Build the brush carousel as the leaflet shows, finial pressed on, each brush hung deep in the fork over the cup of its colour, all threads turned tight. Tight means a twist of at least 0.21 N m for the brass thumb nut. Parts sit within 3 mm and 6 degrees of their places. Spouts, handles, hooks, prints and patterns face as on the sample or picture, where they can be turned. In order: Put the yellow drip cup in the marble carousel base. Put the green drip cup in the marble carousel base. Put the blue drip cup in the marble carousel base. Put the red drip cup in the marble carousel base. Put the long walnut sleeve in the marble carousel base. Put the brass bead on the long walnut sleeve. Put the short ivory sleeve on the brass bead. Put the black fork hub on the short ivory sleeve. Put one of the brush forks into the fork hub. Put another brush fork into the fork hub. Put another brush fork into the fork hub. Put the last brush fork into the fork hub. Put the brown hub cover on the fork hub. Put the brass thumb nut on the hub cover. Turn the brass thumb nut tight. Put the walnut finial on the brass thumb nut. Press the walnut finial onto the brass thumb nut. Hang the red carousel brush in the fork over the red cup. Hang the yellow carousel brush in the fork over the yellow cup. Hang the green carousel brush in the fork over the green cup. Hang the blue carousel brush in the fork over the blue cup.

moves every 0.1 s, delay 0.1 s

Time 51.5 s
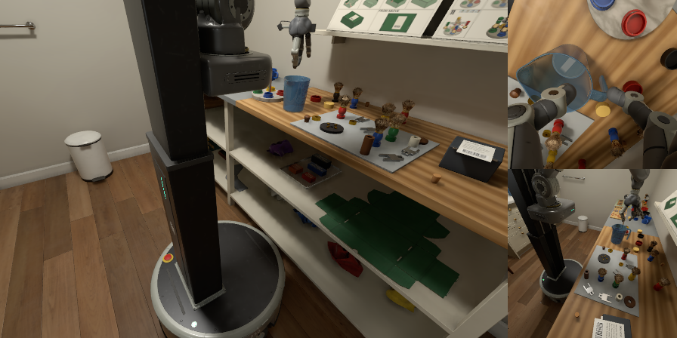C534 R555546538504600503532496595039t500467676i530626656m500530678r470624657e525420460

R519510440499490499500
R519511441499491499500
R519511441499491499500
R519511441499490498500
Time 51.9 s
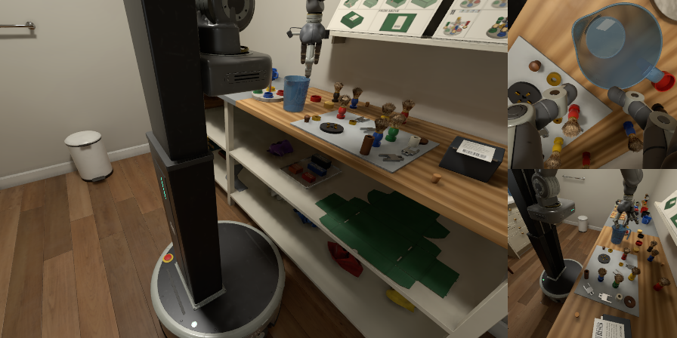C534 R564551512505600503517496598039t500468676i530625657m500531678r470625656e525414447

R519511441499490498500
R519511441499491499500
R519511440499491499500
R520511441499491498500
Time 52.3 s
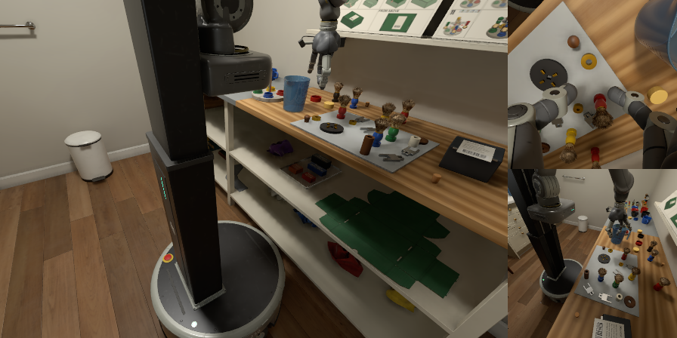C534 R573556486507600504502496600039t500468676i530625657m500531678r470625656e526411435

R519511441499491498500
R519511441499491498500
R519511441499491498500
R519511441499490498500
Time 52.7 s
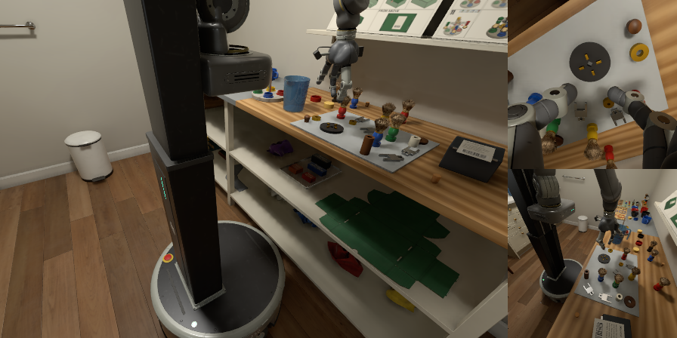C534 R582561460509599504488497599039t500468676i530625657m500531678r470625656e529411423

R519511441499490498500
R519510441499491498500
R519510441499491498500
R517509446498492498500
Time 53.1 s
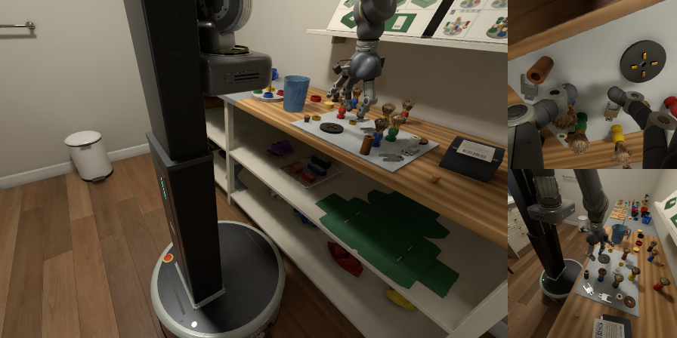C534 R591566434511599505473498596039t500468676i530625657m500531678r470625656e533414408

R514508454498493498500
R511506468499495498500
R507504480499497499500
R503501491
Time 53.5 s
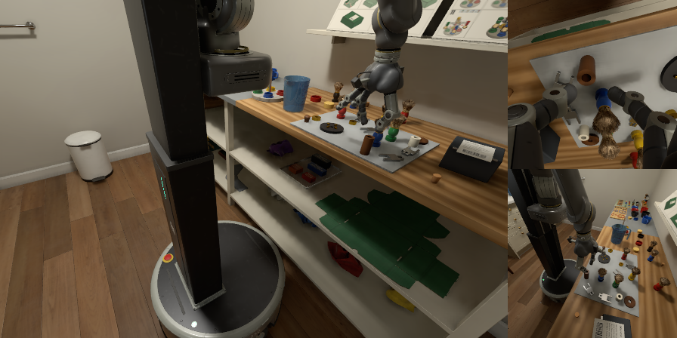C534 R596568418513599505465500594039t500468676i530625657m500531678r470625657e535417399

R500500498
R500500500500500500500
R500500500
hold
